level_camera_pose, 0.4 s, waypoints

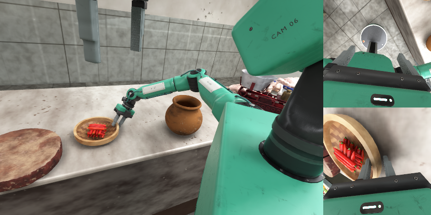R -199 600 822, -43 85 -32, 68 53 50, 31. L -66 56 290, 0 100 0, 37 0 93, 110. Camera 629, 6 48 87, 99 -12 0
R450650455457585468568553550031 L484514323500600500537500593110

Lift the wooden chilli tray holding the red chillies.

R450650455457585469569553550000
